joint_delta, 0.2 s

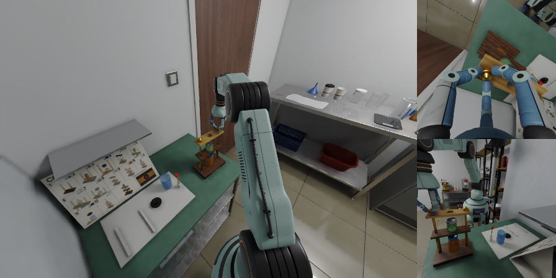R joints 35 39 65 3 72 -129, 511 -348 295, 1 0 -100, -5 100 0, 20, tips 0 -17 146, 15 10 146, -17 10 146. Torso joints 319. Base. Camera 32 154 781, 58 -51 -64, -66 -75 0

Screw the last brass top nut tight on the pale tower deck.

R501500501500499554485t500514493i482490490m518489489 B500500500
